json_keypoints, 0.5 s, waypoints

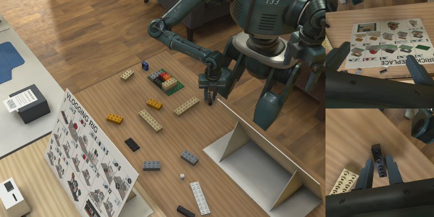R 261 -59 21, 0 0 -100, -66 75 0, 25. L 351 288 420, 0 0 -100, 50 87 0, 110. Base. Camera 1229 515 1144, -51 -45 -73, -66 75 0
{"right": {"points": [260.9, -59.3, 141.3, 276.2, -76.2, 21.3, 246.2, -42.0, 21.3]}, "left": {"points": [350.8, 288.3, 540.1, 383.3, 344.2, 420.0, 318.5, 231.5, 420.3]}, "base": [0.0, 0.0, 0.000]}

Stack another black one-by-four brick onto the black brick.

{"right": {"points": [261.4, -60.7, 148.2, 270.9, -70.8, 28.2, 252.6, -50.2, 28.2]}, "base": [-0.1, 0.0, 0.000]}
